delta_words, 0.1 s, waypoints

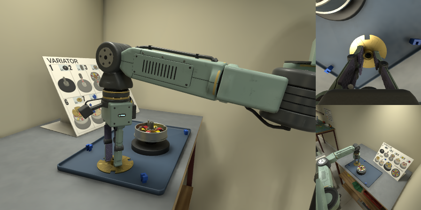R -95 246 473, 0 100 0, 49 0 -87, 23. Base. Camera 273, 1 22 98, 100 -5 0

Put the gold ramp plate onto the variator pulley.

R up 14 away 1 tipaway 0 close 11 B500500500
